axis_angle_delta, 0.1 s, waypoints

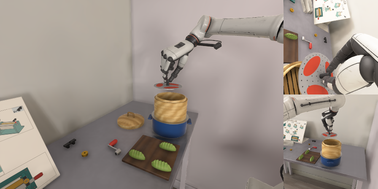R 579 -26 310, 33 -7 -94, 35 94 5, 0, tips 22 52 176, 23 82 178, 9 64 89, -15 61 79, -31 60 72. Base. Camera 228 555 428, 65 -70 -29, -73 -68 0

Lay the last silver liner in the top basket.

position: -0.7 -1.9 -0.8; rotation: -0.30 0.51 -0.81 1.2; thumb: 0.1 1.0 -0.3; index: 0.1 -0.8 -0.2; middle: 0.0 0.0 0.0; ring: 0.0 0.1 0.0; little: 0.1 -0.1 0.1
base: 0.0 0.0 0.0
